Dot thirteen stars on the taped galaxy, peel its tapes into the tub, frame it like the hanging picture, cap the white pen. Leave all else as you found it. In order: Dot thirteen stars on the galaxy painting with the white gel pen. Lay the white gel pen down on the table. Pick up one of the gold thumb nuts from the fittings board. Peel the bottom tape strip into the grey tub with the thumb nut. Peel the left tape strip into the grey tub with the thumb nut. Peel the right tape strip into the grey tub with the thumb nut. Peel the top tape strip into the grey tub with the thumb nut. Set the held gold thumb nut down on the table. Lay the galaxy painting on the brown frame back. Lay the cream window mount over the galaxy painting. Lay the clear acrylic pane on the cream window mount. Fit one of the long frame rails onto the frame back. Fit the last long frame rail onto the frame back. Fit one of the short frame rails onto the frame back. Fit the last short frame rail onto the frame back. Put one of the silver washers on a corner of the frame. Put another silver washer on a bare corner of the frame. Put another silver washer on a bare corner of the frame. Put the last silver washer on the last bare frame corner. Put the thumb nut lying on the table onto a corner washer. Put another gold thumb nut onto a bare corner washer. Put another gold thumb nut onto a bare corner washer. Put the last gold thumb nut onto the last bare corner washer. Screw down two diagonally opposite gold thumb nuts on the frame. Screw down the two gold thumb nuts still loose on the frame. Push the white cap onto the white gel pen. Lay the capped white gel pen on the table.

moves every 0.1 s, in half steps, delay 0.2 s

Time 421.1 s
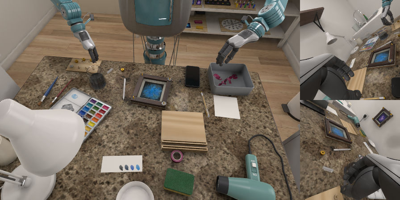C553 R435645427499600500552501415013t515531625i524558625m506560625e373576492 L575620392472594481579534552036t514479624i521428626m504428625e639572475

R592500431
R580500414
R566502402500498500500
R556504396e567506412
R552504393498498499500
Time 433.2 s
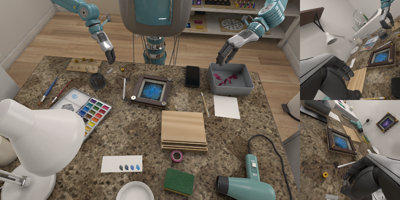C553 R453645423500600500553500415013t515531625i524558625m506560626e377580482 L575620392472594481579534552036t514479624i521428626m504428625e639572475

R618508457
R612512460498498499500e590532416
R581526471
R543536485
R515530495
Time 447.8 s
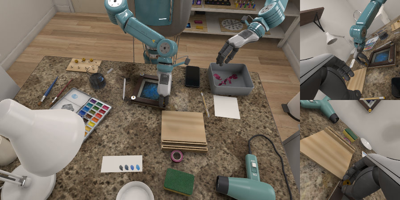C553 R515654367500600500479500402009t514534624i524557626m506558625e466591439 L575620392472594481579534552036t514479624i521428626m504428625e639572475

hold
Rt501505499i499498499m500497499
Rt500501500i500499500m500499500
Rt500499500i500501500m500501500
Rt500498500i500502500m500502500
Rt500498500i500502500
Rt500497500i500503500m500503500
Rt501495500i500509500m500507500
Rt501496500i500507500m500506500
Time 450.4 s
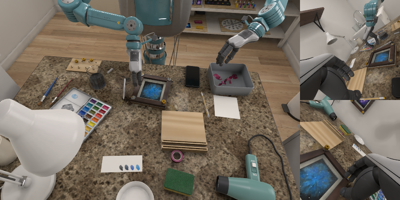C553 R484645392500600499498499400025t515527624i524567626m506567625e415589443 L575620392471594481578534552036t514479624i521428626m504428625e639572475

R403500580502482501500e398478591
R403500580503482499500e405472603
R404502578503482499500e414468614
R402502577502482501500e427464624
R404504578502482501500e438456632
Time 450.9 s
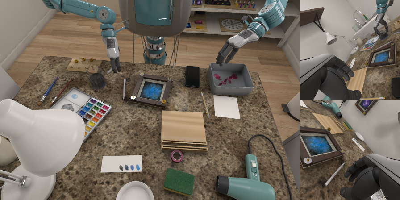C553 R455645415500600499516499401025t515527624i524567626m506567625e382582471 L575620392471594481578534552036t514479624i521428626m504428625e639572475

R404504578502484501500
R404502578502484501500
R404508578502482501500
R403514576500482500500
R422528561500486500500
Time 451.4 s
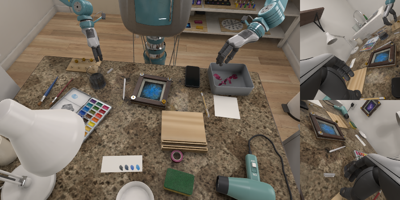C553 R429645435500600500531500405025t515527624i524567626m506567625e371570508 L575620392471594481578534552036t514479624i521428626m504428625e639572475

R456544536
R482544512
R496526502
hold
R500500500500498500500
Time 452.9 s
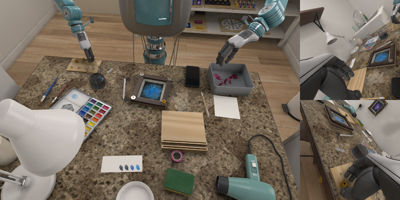C553 R419659444500600500539501408025t515527624i524567626m506567625e371570512 L575620392472594481579534552036t514479624i521428626m504428625e639572475

R500502500
hold
hold
Rt500506500i499493500m501495500
hold
Ri500493499m500495500
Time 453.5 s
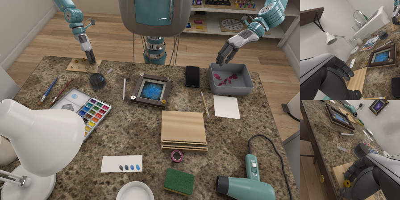C553 R419661444500600500539500408025t515527624i524567626m506567625e371571511 L575620392472594481579534552036t514479624i521428626m504428625e639572475

Rt500504500i500493499m500494500
Rt500504500i500494500m500494500
Rt500499500i500499500m500499500
Rt501505498i499500499m500499498
Rt501509497i499498498m499497498
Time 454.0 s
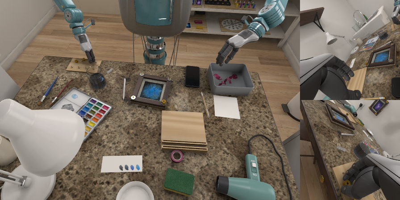C553 R419661444500600500539500408012t515532625i524557626m507560626e371571511 L575620392472594481579534552036t514479624i521428626m504428625e639572475

Rt501512497i499496499m499496498
Rt501510497i499495498
Rm500494498
hold
hold
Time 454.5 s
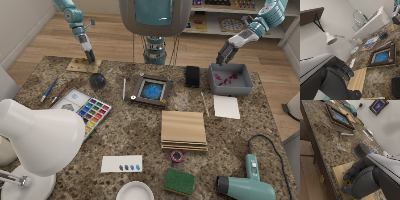C553 R419661444500600500539500408010t515534624i523558625m506560625e371571511 L575620392472594481579534552036t514479624i521428626m504428625e639572475

R500494500m500495498
R500484500
R501462498
R509444497501498498500
R540434483500488500500
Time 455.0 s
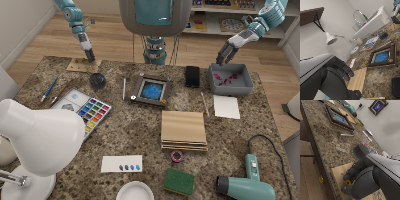C553 R419657444500600500539500408010t515534624i523557625m506560625e371569513 L575620392472594481579534552036t514479624i521428626m504428625e639572475

R576436468500478500500
R602460457500470500500
R615486451500466500500e510536378
R619500449500464500500e523536362
R620500447500464500500e537532362
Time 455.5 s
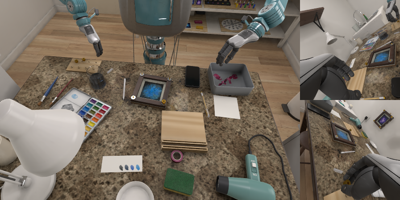C553 R439645436500600500557501418010t515534624i523557625m506560625e372573499 L575620392472594481579534552036t514479624i521428626m504428625e639572475

R622500448500464500500t500509497i500496499e551528366
R622498448498464499500e564520372
R621500450499466497500e576514380
R621500450499466497500
R624498449498464499500
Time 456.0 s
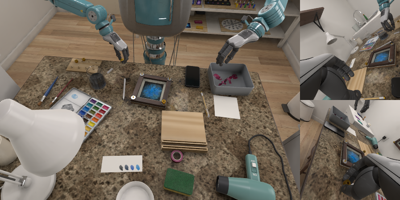C553 R471645422499600501580501440010t515534624i524557625m506560625e387580464 L575620392472594481579534552036t514479624i521428626m504428625e639572475

R624498449498464499500
R621500450498464499500
R621500450498464499500
R622502448498464499500
R615508451498468499500
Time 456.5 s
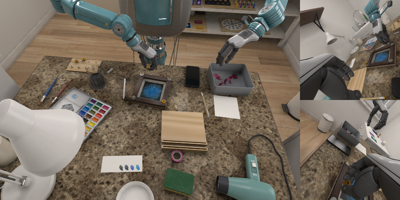C553 R504645409500600500595500470009t515534624i524557625m506560625e415581441 L575620392472594481579534552036t514479624i521428626m504428625e639572475

R581524467498476499500e597522479
R542538482498486499500
R513530492
hold
hold
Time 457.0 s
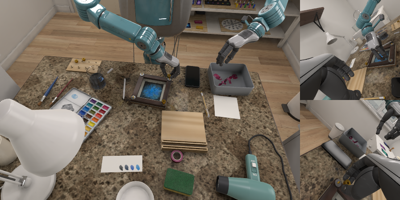C553 R522651402500600500599500488009t515534624i524557625m506560625e437586436 L575620392472594481579534552036t514479624i521428626m504428625e639572475

hold
R502502508
R505504515
R506506516
R504508512
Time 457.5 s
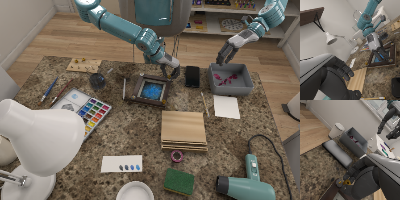C553 R523651403500600500599500488009t515534624i524557625m506560625e437586436 L575620392472594481579534552036t514479624i521428626m504428625e639572475

R503508507
R501506503
R500504500
R500504500
R500504500
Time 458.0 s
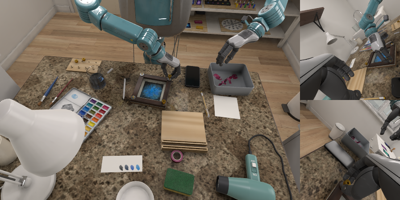C553 R523653405500600500599500488009t515534624i524557625m506560625e437587436 L575620392472594481579534552036t514479624i521428626m504428625e639572475

hold
R500504500
hold
R500506500
R500504500
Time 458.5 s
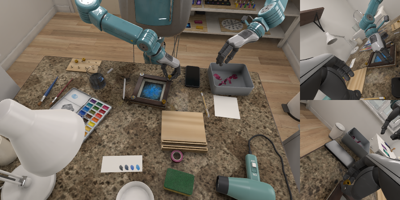C553 R523654405500600500599500488009t515534624i524557625m506560625e437588436 L575620392472594481579534552036t514479624i521428626m504428625e639572475

Rt500509498m500494497
R500500500
hold
hold
R500502500502530501500e490496501
R499502502502558501500e484512506
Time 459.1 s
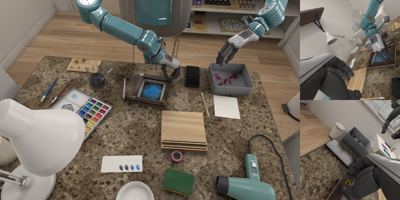C553 R523654405500600500599500488010t515534624i524557625m507560625e437588436 L575620392472594481579534552036t514479624i521428626m504428625e639572475

R499502502500572500500
R500502500500580500500
R500502500500590500500t503509497m499493497
R501502498500598500500
R501502498498606499500
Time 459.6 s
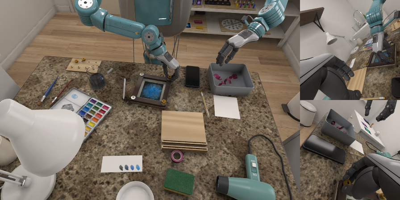C553 R523655405499600500572501430009t513535624i524557625m507560625e436594439 L575620392472594481579534552036t514479624i521428626m504428625e639572475

R501500498500612500500
R501500498500614500500e595532516
R500500500499590502500
R500500500499546502500
Rt503507498m500495498
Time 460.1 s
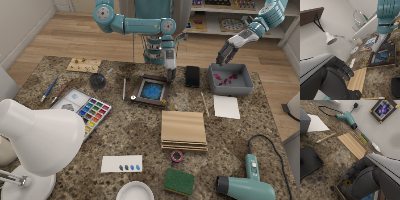C553 R524655404501600500492500400009t514534624i524557625m506559625e451603443 L575620392472594481579534552036t514479624i521428626m504428625e639572475

Rt503506499i499498500m500496499
hold
Rt501503499i499499499m500498499
Rt499500500i500500499m500500499
Rt500499500i500501500m500501500
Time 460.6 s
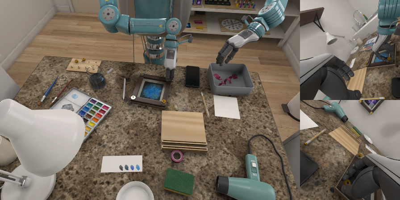C553 R524654404500600500481500402010t515534624i524557626m506560625e456604444 L575620392472594481579534552036t514479624i521428626m504428625e639572475

Rt500499500i500501500m500501500
Rt500498500i500502500m500502500
Rt500497500i500503500m500503500
Rt500495500i500508500m500506500
Rt501496500m500504500
hold
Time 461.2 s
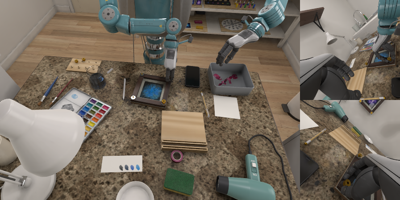C553 R524655404500600500481500402019t514529624i524562625m506564625e456604444 L575620392472594481579534552036t514479624i521428626m504428625e639572475

hold
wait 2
R500494500
R500482500
R482468505
R454458516500498500500
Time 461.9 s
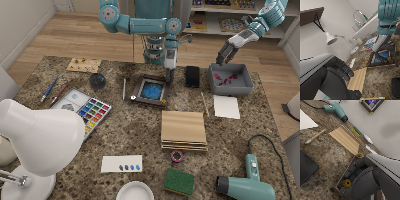C553 R524654404500600500481500402024t515527624i524567625m506566625e456604443 L575620392472594481579534552036t514479624i521428626m504428625e639572475

R422462525500496500500
R394480534500494500500e390498505
R380496539502494501500e375498517
R376502541502494501500e372496532
R377502542502494501500e372494543
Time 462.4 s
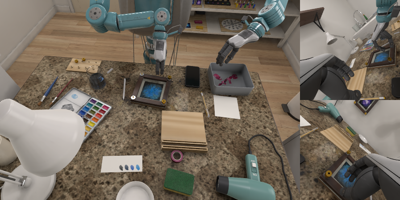C553 R505646410500600499484499401024t515527624i524567625m506566625e433603444 L575620392471594481578534552036t514479624i521428626m504428625e639572475

R377502542502494501500e374486554
R376502541502496501500e375478567
R376500541502496501500e378468578
R376500541502494501500e382458593
R377502539500494500500e392450608
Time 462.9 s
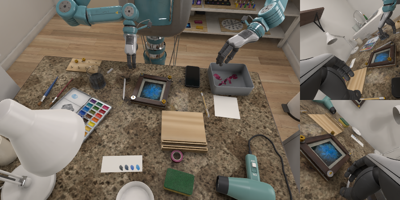C553 R476646419500600500489500401024t515527624i524567625m506566625e406600455 L575620392471594481578534552036t514479624i521428626m504428625e639572475

R377502539500494500500e405440622
R376502541e418430630
R376500541502496501500
R376500541502494501500
R377500539500494500500
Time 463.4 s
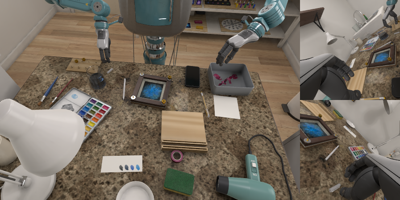C553 R440646431500600500494500400024t515527624i524567625m506566625e375582491 L575620392471594481578534552036t514479624i521428626m504428625e639572475

R376500541500496500500
R376504541500496500500
R377510539500494500500
R404524531
R447542516
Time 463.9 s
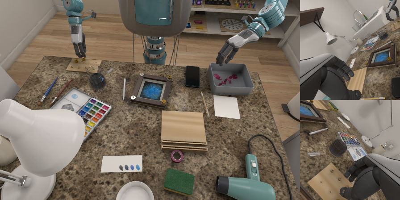C553 R407647441500600500499500400024t515527624i524567625m506566625e372562521 L575620392471594481578534552036t514479624i521428626m504428625e639572475

R482542505
R497524501
hold
hold
hold
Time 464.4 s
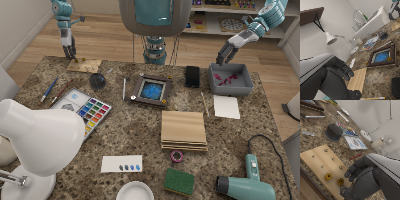C553 R397654444500600500501500400024t515527624i524567625m506566625e372562521 L575620392472594481579534552036t514479624i521428626m504428625e639572475

hold
R504506493499498502500
R509514487
R509522487
R507526490
R504524493
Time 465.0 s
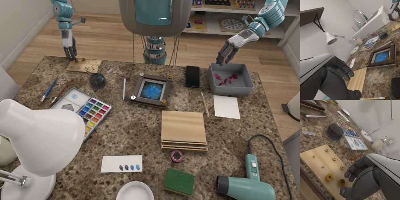C553 R398656443500600500502500400024t515527624i524567625m506566625e372564520 L575620392472594481579534552036t514479624i521428626m504428625e639572475

R501518498
R500508500
hold
hold
Rt500503500i500498500m500497500
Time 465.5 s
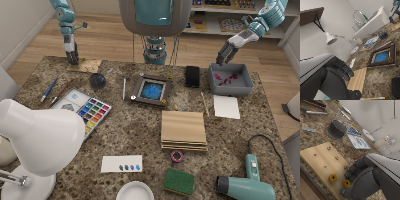C553 R399661442500600500501500400024t515527624i524567625m506566625e371567516 L575620392472594481579534552036t514479624i521428626m504428625e639572475

Rt500506500i500496500m500495500
hold
Rt500504500i500496500m500495500
Rt500504500i500496500m500495500
Rt500504500i500496500m500498500
Rt500499500i500495500m500501500
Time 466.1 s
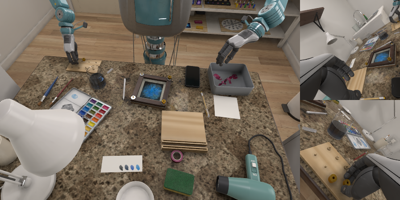C553 R399661442500600500501500400014t515533624i524562625m507561625e371567516 L575620392472594481579534552036t514479624i521428626m504428625e639572475

Ri500497500
Rt500505499i499499500m500496499
Rt501511497i499499499m500494498
Rt501508498i499500499m500496499
Ri499498499
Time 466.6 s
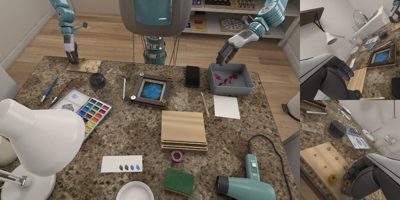C553 R399661442500600500501500400011t515533625i524559626m507560626e371567516 L575620392472594481579534552036t514479624i521428626m504428625e639572475

Rt500507498i499497499m499496498
Rt500508498
hold
hold
R500494500
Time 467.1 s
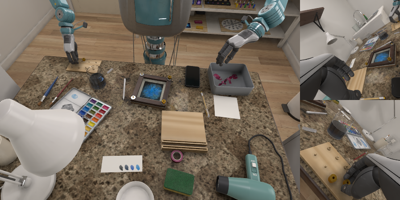C553 R399661442500600500501500400010t516534624i524560625m506560625e371567516 L575620392472594481579534552036t514479624i521428626m504428625e639572475

R500484500t499507498i500496499
R501462498
R508442495500496500500t499508498
R539430485500486500500m500495499
R572430470500476500500i499497499m500495498
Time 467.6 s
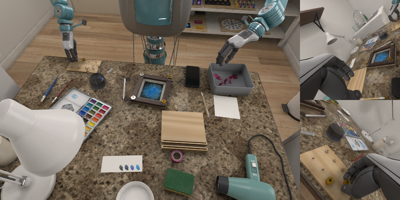C553 R399653441500600499502500400010t516535624i524559625m506560625e372564519 L575620392472594481579534552036t514479624i521428626m504428625e639572475

R600450460502466501500
R616472454501460498500
R621484450501458498500t499509497
R621486450500456500500e507554397
R619488446498456499500e519546386
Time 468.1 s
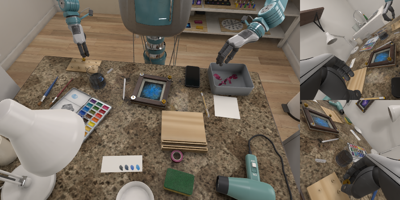C553 R422642432500600500529500404010t515535625i524559625m506559625e371568511 L575620392472594481579534552036t514479624i521428626m504428625e639572475

R612490437498456499500i499496499m500495498
R606496425500456500500
R595500412500456500500m500494498
R582506399500456500500t499509497
R571512391498458499500
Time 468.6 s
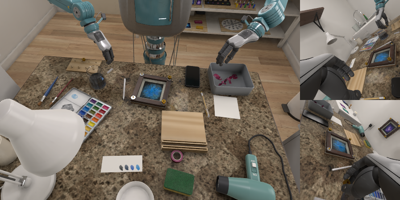C553 R454640413499600500568501426009t515535624i524559625m506560625e381583474 L575620392472594481579534552036t514479624i521428626m504428625e639572475

R566514388498458499500
R561514387498458499500
R557514394498462499500
R549516406498466499500
R540524423497472501500
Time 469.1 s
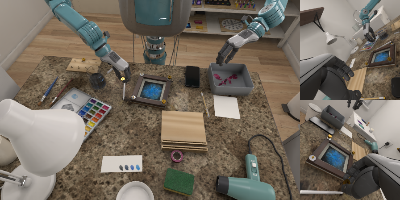C553 R472643384500600501590500457009t515535624i524559625m506559626e406587448 L575620392472594481579534552036t514479624i521428626m504428625e639572475

R525540450497482501500
R512542474499492502500
R501524491
hold
hold
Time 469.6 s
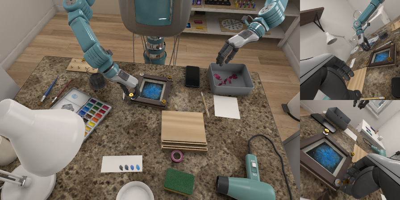C553 R479651373500600500596500471009t515535624i524559625m506559626e425591440 L575620392472594481579534552036t514479624i521428626m504428625e639572475

hold
R503504507
R507506514
R509506515
R507506512
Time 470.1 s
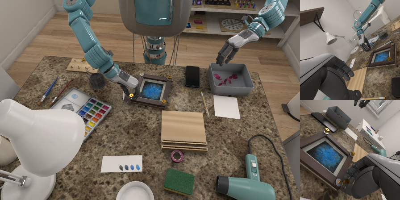C553 R479651374500600500596500470009t515535624i524559625m506559626e424591440 L575620392472594481579534552036t514479624i521428626m504428625e639572475

R504506505
R501506503
R500506500500498500500
R500504500
R500504500
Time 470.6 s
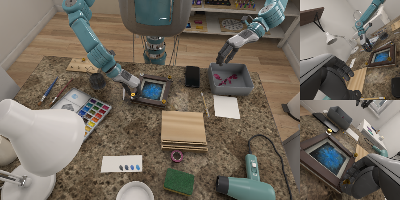C553 R480653376500600500596500470009t515535624i524559625m506559626e423592441 L575620392472594481579534552036t514479624i521428626m504428625e639572475

hold
R498502499
R500504500
R500504500
R500504500
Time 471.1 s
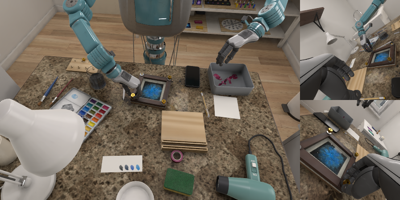C553 R480654376500600500596500471009t515535624i524559625m506560626e423593441 L575620392472594481579534552036t514479624i521428626m504428625e639572475

R500502500
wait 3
R500502500500532500500e472492506
R500504500500562500500
R499504502500574500500e456492517
R499504502500574500500e474516519
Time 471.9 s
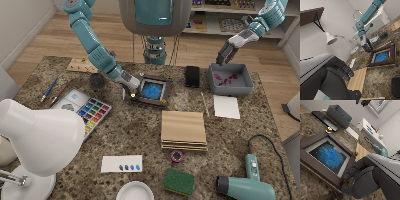C553 R480654376499600500590500457009t515535624i524559625m506559625e419591443 L575620392471594481579534552036t514479624i521428626m504428625e639572475

R501504503500576500500e490540522
R499504502500582500500
R500504500500592500500
R500502500500604500500
R500502500500610500500
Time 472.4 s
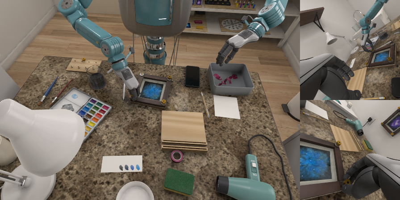C553 R480654376500600500549500413009t514535624i524559625m506560626e416597446 L575620392472594481579534552036t514479624i521428626m504428625e639572475

R498502499500606500500
R499502502499570502500
hold
hold
hold
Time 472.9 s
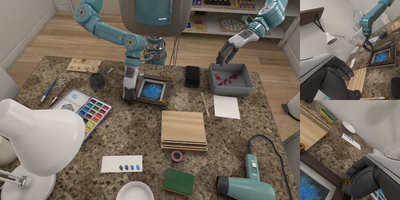C553 R481654376500600500466500406009t514535624i524559625m506559626e431604445 L575620392472594481579534552036t514479624i521428626m504428625e639572475

R498502499500500500500
Rt501506499m500495498
Rt500502499i500499499m500498499
Rt500500499i500501500m500501500
Rt500499499i500502500m500502500
Rt500499500i500503500m500503500
Rt500498500i500503500m500503500
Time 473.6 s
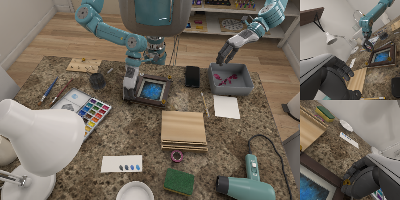C553 R481654376500600500464500407012t515533624i524560625m506560625e431604445 L575620392472594481579534552036t514479624i521428626m504428625e639572475

Rt500496500i500505500m500505500
hold
Ri500502500
hold
hold
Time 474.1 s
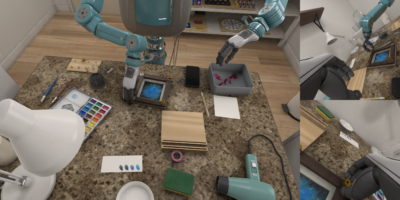C553 R480655376500600500464500407022t514529624i524566625m506566625e431604445 L575620392472594481579534552036t514479624i521428626m504428625e639572475

Rt501499501
R502498501
R500488500
R497476505500498500500
R483458527500488500500
R466448552500474500500e418482520
R444456578500460500500e385480542
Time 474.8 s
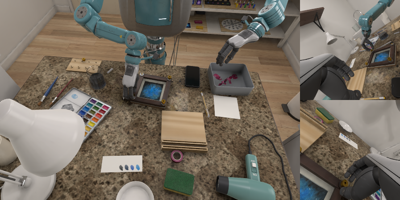C553 R480651377500600500466500406023t515528625i524565625m506566625e430603444 L575620392472594481579534552036t514479624i521428626m504428625e639572475

R432472597502450501500e369482565
R428482608502444501500e366478585
R427482610503444499500e375464598
R425486609503444499500e383452610
R419488603503444499500e395438622
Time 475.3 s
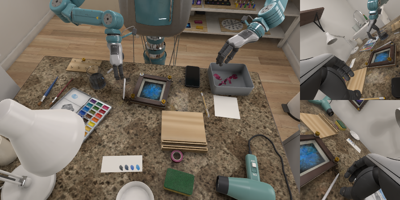C553 R464642400500600499506499400023t515528625i524565625m506566625e401599457 L575620392471594481578534552036t514479624i521428626m504428625e639572475

R409496596502442501500e408426631
R403502587502442501500
R403510573503446499500
R404512559501452498500
R406514553501454498500
